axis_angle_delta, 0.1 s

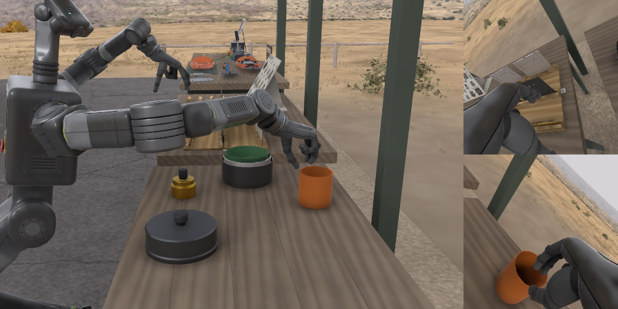R 641 -366 131, 26 0 -97, 97 0 26, 24, tips 15 27 124, 24 67 125, 6 67 126, -10 40 66, -21 39 60. L 477 218 253, 0 0 -100, -100 0 0, 96, tips 15 12 123, 23 -106 124, 6 -106 125, -10 -40 66, -21 -39 60. Camera -15 -1311 511, 41 86 -30, 90 -43 -1

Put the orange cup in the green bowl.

right position: 0.0 0.0 -0.3; gripper: 2.2; thumb: 0.0 0.3 0.0; index: 0.0 -0.2 0.0; middle: 0.0 -0.3 0.0; ring: 0.0 0.0 -0.1; little: 0.0 0.0 0.0
left position: 0.0 0.0 0.0; rotation: -1.00 -0.09 0.03 0.1; thumb: 0.0 0.0 0.0; index: 0.0 0.0 0.0; ring: 0.0 0.0 0.0; little: 0.0 0.0 0.0
